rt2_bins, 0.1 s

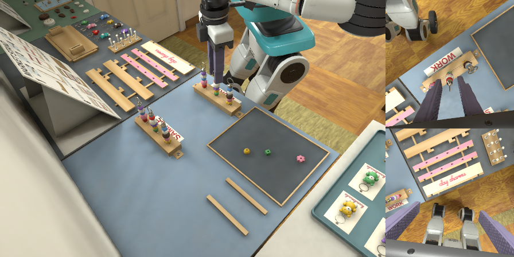R 367 69 262, 0 0 -100, 0 -100 0, 128. L 290 340 102, 0 0 -100, -10 100 0, 34. Base. Camera 423 913 565, -5 -64 -77, -98 18 -8

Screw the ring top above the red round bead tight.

0 128 128 128 128 128 128 0 128 128 128 128 128 171 187 128 128 128
